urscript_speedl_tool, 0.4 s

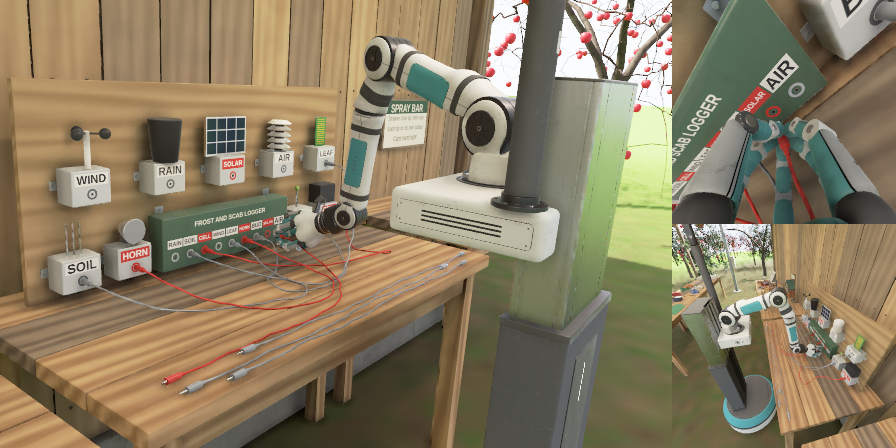R -129 460 1613, -76 42 50, 24 89 -39, 7, tips 0 -13 142, 9 -2 145, 6 8 143, -8 9 142, -12 -3 145. Base. Camera 514, 1 25 97, 100 -6 0

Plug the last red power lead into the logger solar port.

speedl(in_tool([-0.004, -0.006, 0.021, 0.02, 0.01, -0.02]), a=5)
rq_move(234)
set_thumb([0.000, 0.000, 0.000])
set_index([0.000, 0.000, 0.000])
set_middle([0.000, 0.000, 0.000])
set_ring([0.000, 0.000, 0.000])
set_little([0.000, 0.000, 0.000])
set_base([0.000, 0.000, 0.000])
